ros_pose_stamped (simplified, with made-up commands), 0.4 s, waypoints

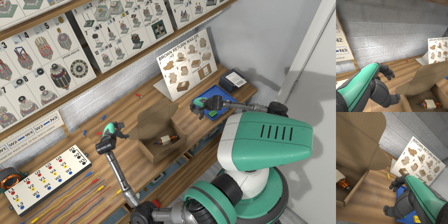R 476 -222 143, 2 2 -100, 98 -21 2, 48, tips 15 16 125, 24 79 125, 7 78 125, -10 40 66, -22 39 59. L 600 176 235, -5 -64 -76, -100 9 0, 46, tips 15 -16 124, 24 -77 126, 7 -77 125, -10 -40 67, -21 -40 59. Base. Camera -110 576 1410, 44 -43 -79, -69 -73 1
right_pose: {position: {x: 0.4758, y: -0.2218, z: 0.1426}, orientation: {x: 0.779, y: 0.627, z: 0.014, w: 0.001}}
right_gripper: {position: 0.0479}
right_thumb: {thumb_x: 0.0152, thumb_y: 0.0157, thumb_z: 0.1245}
right_index: {index_x: 0.0239, index_y: 0.0785, index_z: 0.1253}
right_middle: {middle_x: 0.0066, middle_y: 0.0785, middle_z: 0.1253}
right_ring: {ring_x: -0.0098, ring_y: 0.0399, ring_z: 0.0663}
right_little: {little_x: -0.0216, little_y: 0.0394, little_z: 0.0590}
left_pose: {position: {x: 0.5999, y: 0.1755, z: 0.2355}, orientation: {x: 0.634, y: -0.692, z: 0.233, w: 0.253}}
left_gripper: {position: 0.0464}
left_thumb: {thumb_x: 0.0147, thumb_y: -0.0159, thumb_z: 0.1245}
left_index: {index_x: 0.0236, index_y: -0.0772, index_z: 0.1257}
left_middle: {middle_x: 0.0066, middle_y: -0.0775, middle_z: 0.1251}
left_ring: {ring_x: -0.0097, ring_y: -0.0404, ring_z: 0.0666}
left_little: {little_x: -0.0211, little_y: -0.0395, little_z: 0.0593}
base: {forward: 0.0000, left: 0.0000, turn_left: 0.000}

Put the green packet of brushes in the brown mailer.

right_pose: {position: {x: 0.4695, y: -0.3735, z: 0.0973}, orientation: {x: 0.724, y: 0.689, z: 0.011, w: 0.004}}
right_thumb: {thumb_x: 0.0153, thumb_y: 0.0158, thumb_z: 0.1245}
right_index: {index_x: 0.0239, index_y: 0.0787, index_z: 0.1252}
right_middle: {middle_x: 0.0066, middle_y: 0.0779, middle_z: 0.1253}
right_ring: {ring_x: -0.0099, ring_y: 0.0398, ring_z: 0.0663}
right_little: {little_x: -0.0214, little_y: 0.0394, little_z: 0.0590}
left_pose: {position: {x: 0.5998, y: 0.1754, z: 0.2358}, orientation: {x: 0.635, y: -0.692, z: 0.233, w: 0.252}}
left_gripper: {position: 0.0465}
left_thumb: {thumb_x: 0.0147, thumb_y: -0.0153, thumb_z: 0.1243}
left_index: {index_x: 0.0241, index_y: -0.0776, index_z: 0.1258}
left_middle: {middle_x: 0.0073, middle_y: -0.0779, middle_z: 0.1252}
left_ring: {ring_x: -0.0097, ring_y: -0.0405, ring_z: 0.0665}
left_little: {little_x: -0.0209, little_y: -0.0395, little_z: 0.0593}
base: {forward: 0.0000, left: -0.0001, turn_left: 0.000}
